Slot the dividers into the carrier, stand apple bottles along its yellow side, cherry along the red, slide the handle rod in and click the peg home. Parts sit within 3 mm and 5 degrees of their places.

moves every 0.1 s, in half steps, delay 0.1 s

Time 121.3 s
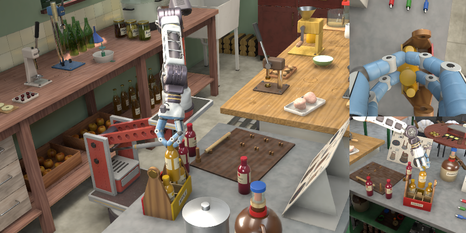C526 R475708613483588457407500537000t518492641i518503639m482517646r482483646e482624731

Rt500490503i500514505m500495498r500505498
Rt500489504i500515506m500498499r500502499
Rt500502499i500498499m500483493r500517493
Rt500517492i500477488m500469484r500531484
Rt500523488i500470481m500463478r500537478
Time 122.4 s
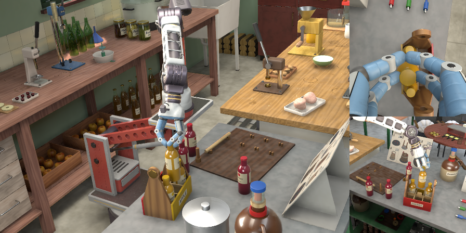C526 R475708613483588457407500537004t518488643i518508642m482517646r482482646e482624731

Rt500510496i500487493m500476489r500524489
Rt500523489i500470482m500463479r500537479
Rm500463478r500537479
Rt500510495i500486493m500467482r500533482
Rt500503498i500495498m500476488r500524488
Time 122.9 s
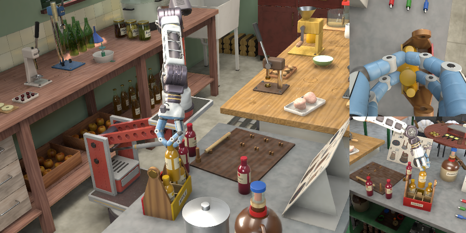C526 R475708613483588457407500537000t518492641i518503639m482517646r482483646e482624731

Rt500496501i500504503m500485494r500515494
Rt500490503i500513505m500495498r500505498
Rt500489504i500515506m500497499r500502499
Rt500502499i500498499m500483493r500517493
Rt500517492i500478488m500469484r500531484
Rt500522489i500470482m500463478r500537478
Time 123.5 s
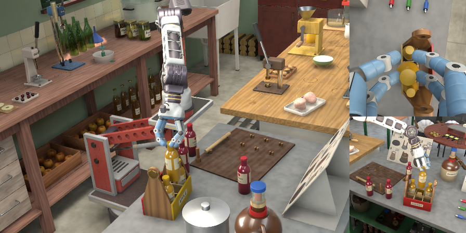C526 R475708613483588457407500537000t518491641i518505640m482517646r482482646e482624731

Rt500514493i500480488r500536479
Rt500506498i500492496m500472486r500528486
Rt500499501i500501501m500481492r500519492
Rt500492503i500510505m500491497r500509497
R499498502t500489504i500515506m500498499r500502499
R498506504t500497501i500504502m500488495r500512496
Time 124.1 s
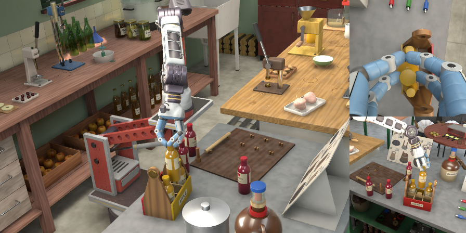C526 R475708613483588457407500537005t518487643i518508642m482518646r482482646e482624731

R498514504t500513494i500484491m500473486r500527487
R498520504t500523489i500470482m500462478r500538479
R496522503t500517492i500477486m500464479r500536479
R496526503t500508496i500488494m500469484r500531484
R498532504t500501499i500497499m500478490r500522490
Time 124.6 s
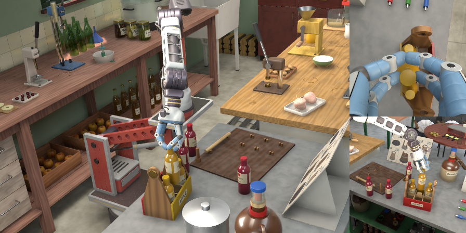C526 R474714613483588457407500537000t518493641i518503639m482517646r482483646e482625729

R499542502t500495502i500506503m500487495r500513495
R499550502t500488504i500515506m500497499r500503499
R499554502t500491504i500513505m500496499r500504499
R499550502t500505497i500493496m500480491r500520491
R501550503t500520490i500474485m500466481r500534481
